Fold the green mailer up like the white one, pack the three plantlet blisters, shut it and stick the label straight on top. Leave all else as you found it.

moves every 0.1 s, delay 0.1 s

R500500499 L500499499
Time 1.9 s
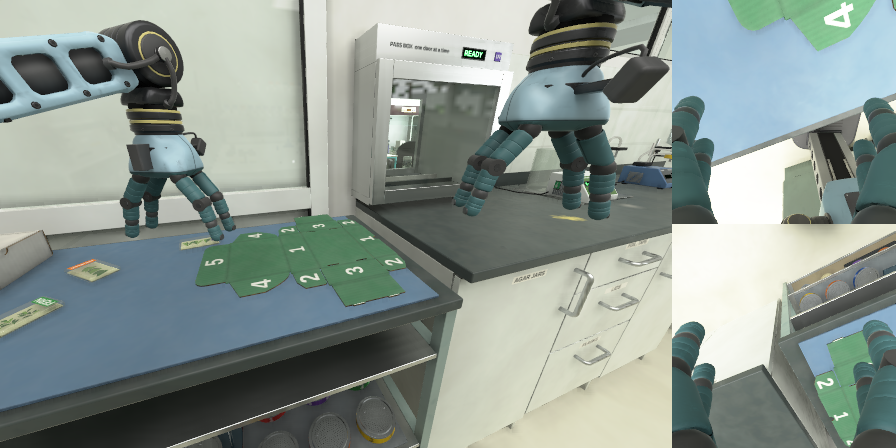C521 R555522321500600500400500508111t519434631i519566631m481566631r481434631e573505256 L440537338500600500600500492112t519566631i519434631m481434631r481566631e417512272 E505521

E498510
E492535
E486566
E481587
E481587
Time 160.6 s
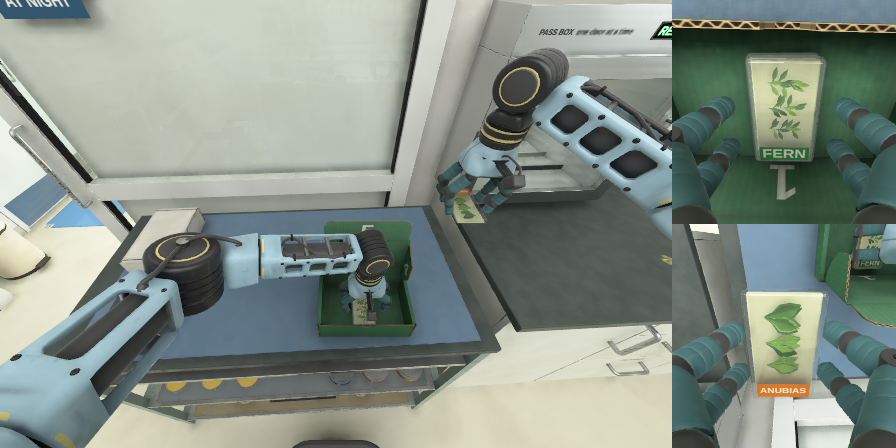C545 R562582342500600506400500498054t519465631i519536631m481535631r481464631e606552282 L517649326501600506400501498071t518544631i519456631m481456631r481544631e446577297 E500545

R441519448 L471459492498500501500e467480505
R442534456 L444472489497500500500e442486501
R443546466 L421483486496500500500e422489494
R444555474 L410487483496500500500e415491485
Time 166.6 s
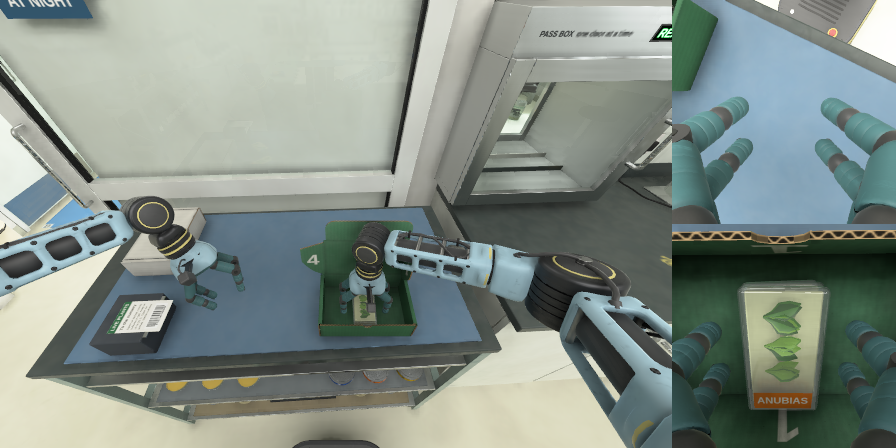C545 R518653327500600492400500499091t518446631i519554631m481553631r481446631e583581293 L439627321541590486420528447051t518534631i519467631m481467631r481533631e380561262 E500545

R501517504493500500500t500496500i500505500m500505500r500495500 L531500514486469482500t500495500i500504500m500504500r500495500
R500518504493500500500i500503500 L531500513485469483500t500496500i500504500m500504500r500495500
R501513503495500500500m500501500 L531500513484469483500t500496501i500501501r500499501
R501510501 L530500514484469483500t500495499i500508498m500508498r500492498
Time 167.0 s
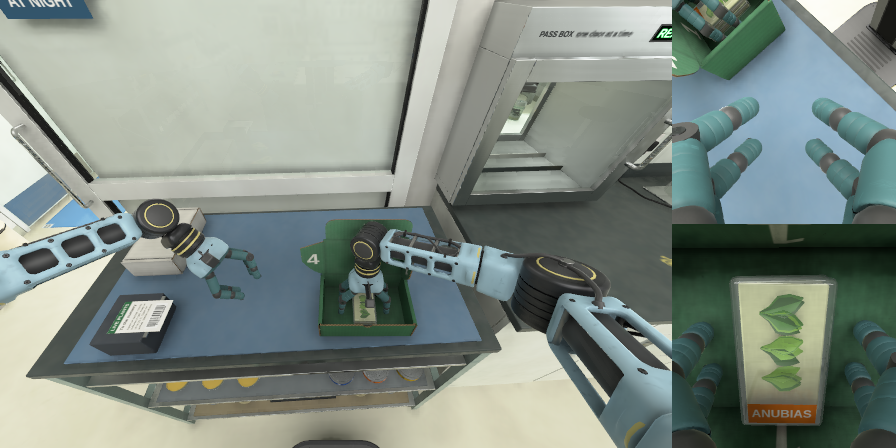C545 R518657329500599485400500499102t518441631i519559631m481558631r481440631e579583294 L449627326562578490449530420037t518528631i519474631m481474631r481525631e381565265 E500545

Rr500501500 L529500518483469483500t500497500i500504500m500504500r500496500
L528501522483470483500t500490500i500509500m500509500r500492500
Rm500502500 L528501529484474485500t500490501i500508501m500508501r500492501e510509513
Rr500502501 L526501534487479488500t500494501i500503501m500503501r500496501e514509518
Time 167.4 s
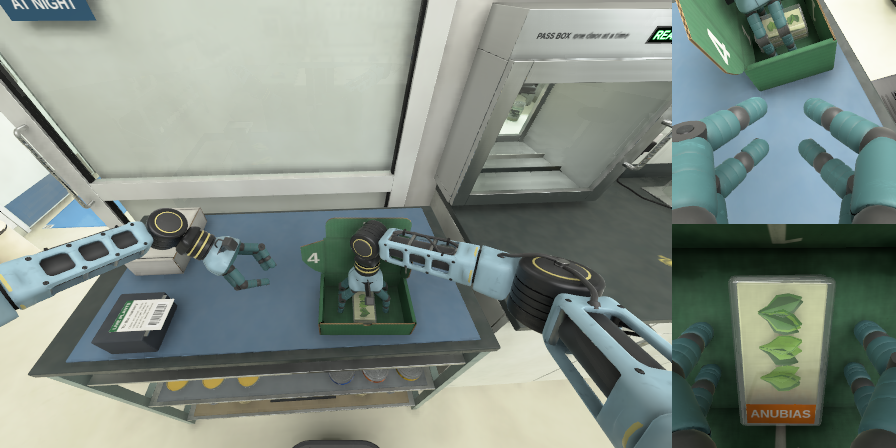C545 R517657330500599484400499499102t518441631i519559631m481558631r481440630e577583296 L458627333577564500484520403022t518519631i519482630m481482630r481519631e383568268 E500545

L520500529492487493500t500496500i500504500m500504500r500496500
Rm500503500 L512500518496493496500t500494498i500508498m500508498r500492498
Rr500503502 Lt500498500i500502500m500502500r500498500
Lt500495499i500506498m500507498r500493498
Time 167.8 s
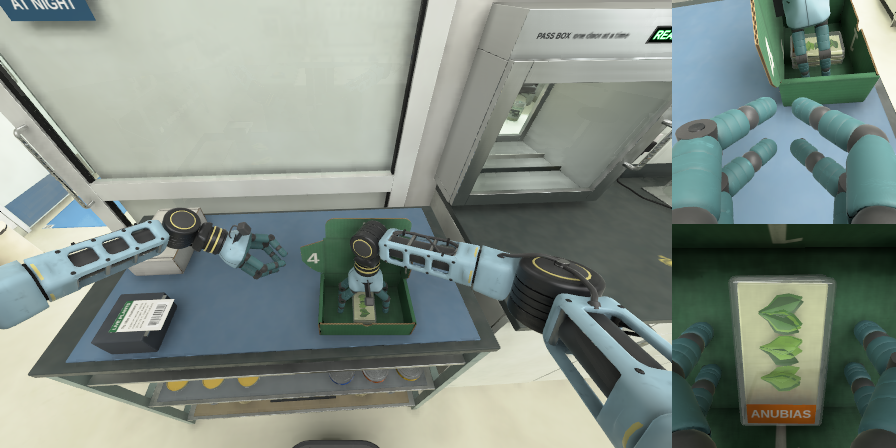C545 R517658330500599485400499499102t518441631i519559631m481558631r481440630e577583296 L463626341582557506500511401007t518512630i519488630m481488630r481512630e387571273 E500545

Rm500503500 Lt500501501i500498501m500498501r500502501
hold
hold
L501501502
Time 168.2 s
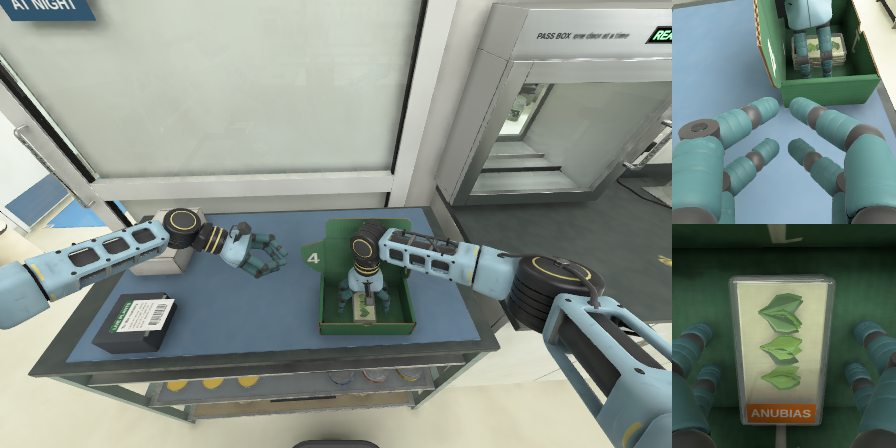C545 R518658330500599485400500499102t518441631i519559631m481558631r481440631e577583296 L464626341582557507500511401008t518512631i519488631m481488631r481512631e387571273 E500545

Rr500503501 L501501503t500501500
Rm500503500 L501502504
Rr500504501
hold
Rm500503500r500504502
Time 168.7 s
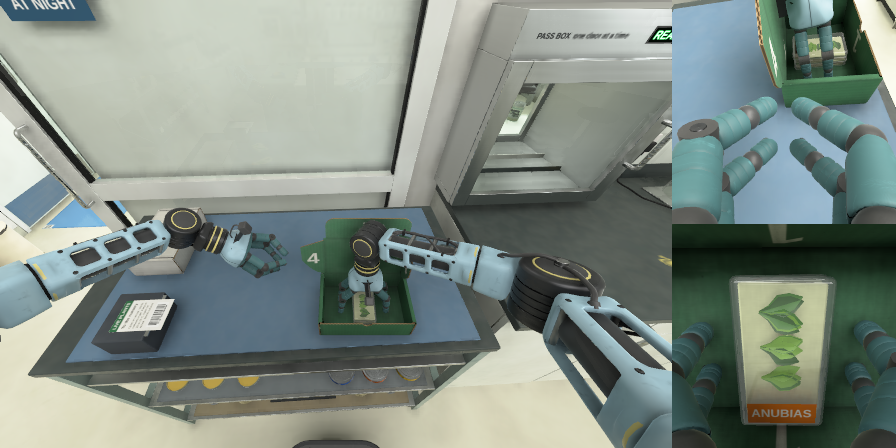C545 R518658330500599485400500499102t518441631i519559631m481559631r481440631e577583296 L464627342582557507500511401010t518513631i519487631m481487631r481513631e387571274 E500545

hold
Rm500503500
L502500504
L509500521495496494500
L518499539489493488500
L531499539489493487500
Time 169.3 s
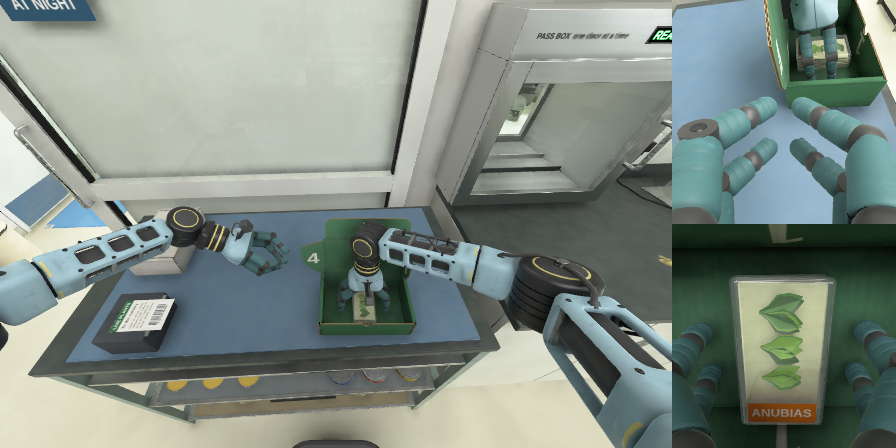C545 R518657330500599485400500499102t518441631i519559631m481559631r481441631e577583296 L465626345583555507502509400010t518513631i519487631m481487631r481513631e388572275 E500545

L540500525492495491500
Rm500504499 L536500504497498494500e514514508
L525499489499500494500t500502500i500497500m500497500r500503500e502516495
Rm500503499 L515499484500501492500
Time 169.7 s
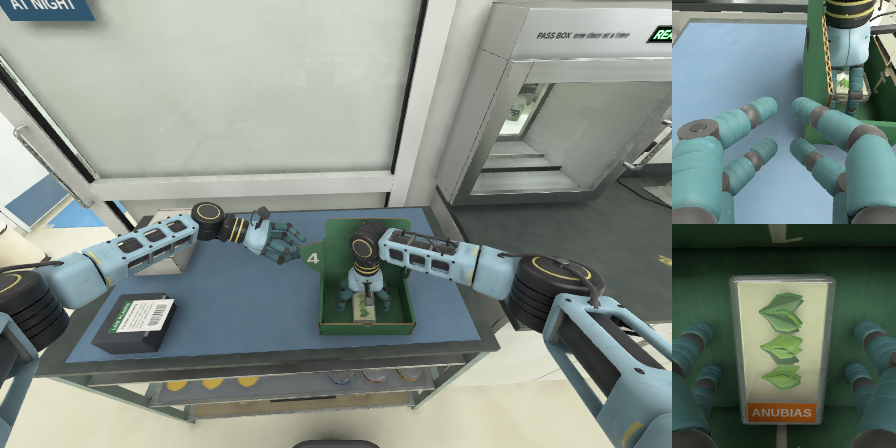C545 R517657330500599485400500499102t518441631i519559631m481560631r481441631e577583295 L475626352588547506507500400010t518513631i519487631m481487631r481513631e397577282 E500545

Rr500504501 L511499484501502491500t500505500i500496500m500496500r500504500
L512499488501503491500t500507500i500496500m500496500r500504500
L513499492500503491500t500507500i500496500m500496500r500504500e504516494
Rr500505501 L516500493500504491500t501510500i500494500m500494500r500506500e509519497
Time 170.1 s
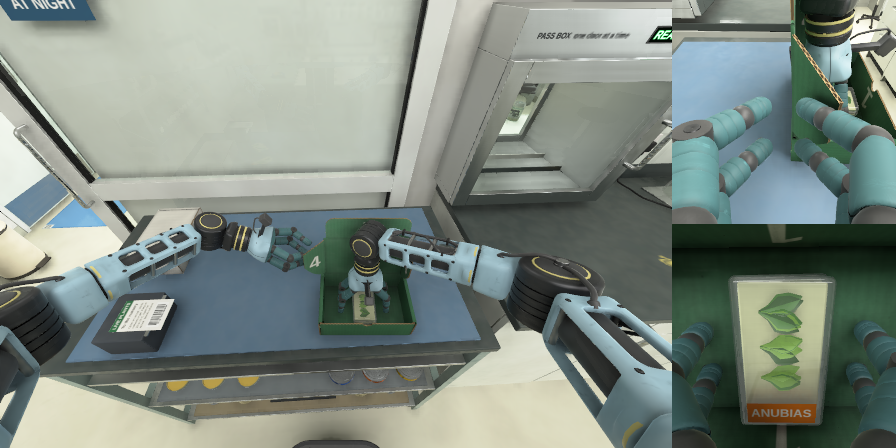C545 R518657330500599485400500499102t518441631i519559631m481559631r481440631e577583296 L479625347592538505505500400019t518517631i519483631m481483631r481517631e397582279 E500545

L519500494500504490500t501509500e512522497
Rm500502500 L523500494500503491500t501512500i500494500m500494500r500506500e513520498
L525500494500502492500t500512501i500495500m500495500r500505500e513519498
L527500496500501494500t500511501i500496500m500496500r500505500
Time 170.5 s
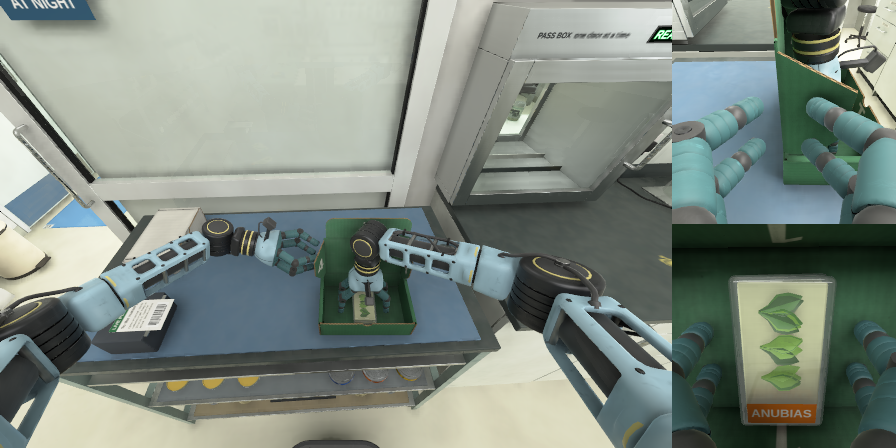C545 R518657330500599485400500499102t518441631i519559631m481559631r481440631e578583295 L485625345596528501501500400033t519525630i519476631m481476631r481523631e400588278 E500545

L528501498i500498500m500498500r500502500
L526501501t500503501
Rr500506502 L524501503t500499501i500502500m500503500r500497500
L519501504t500494500i500501500m500501500r500499500
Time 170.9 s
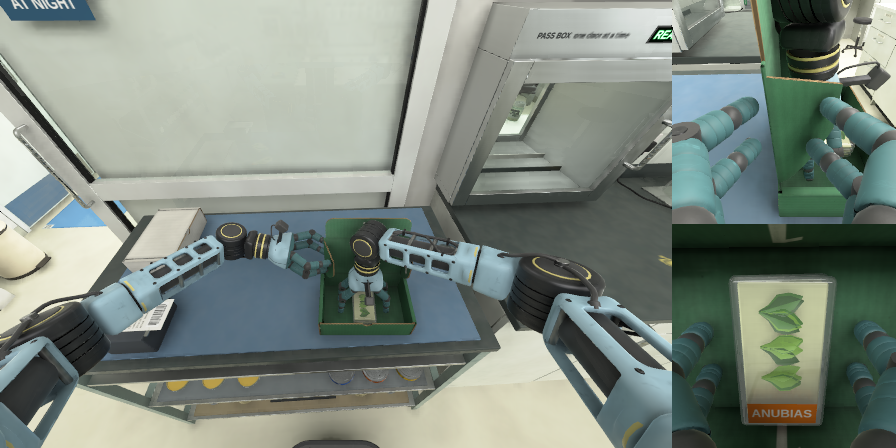C545 R518658330500599485400500499102t518441631i519559631m481560631r481441631e577583296 L493625344597524500500500400044t519534631i519474631m481474631r481526631e404592279 E500545

L516501504t500495499i500509498m500509498r500491498
Rm500501500 L512501504t500496499r500491498
Rm500501501r500506503 L510501504t500495499i500510498m500510498r500490498
L508501504i500507499r500492499
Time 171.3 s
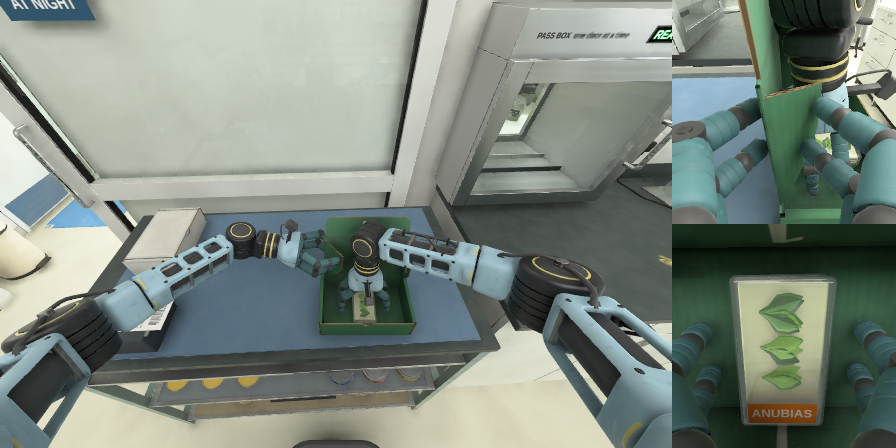C545 R518658330500599485400500499102t518441631i519559631m481560631r481441631e577583296 L498625345597524500500500400031t519528630i519481630m481481630r481520630e407593281 E500545

L507501504t500496500i500506499m500505499r500493499
Lt500496500i500506499m500505499r500493499
Rm500501500 L504501502t500495499i500507498m500506498r500492497
Lt500494499i500508498m500507498r500491497
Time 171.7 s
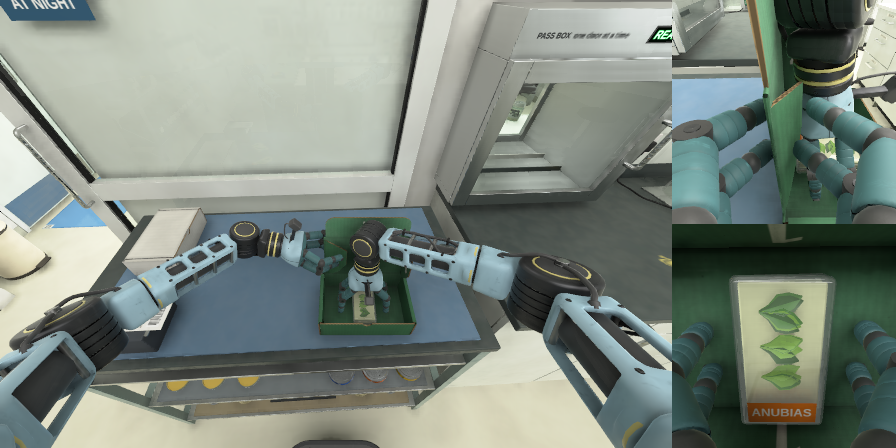C545 R518657330500599485400500499102t518441631i519559631m481559632r481441632e577583296 L499625345597524500500500400020t519523630i519487629m481488629r481514629e408593282 E500545

Lt500494499i500509498m500508498r500490497
Rm500501500r500506501 Lt500495499i500509497m500508498r500489497
Rm500500499 Lt500496498i500510496m500508497r500489496
Rm500499500 Lt500497499i500510496m500508497r500489496
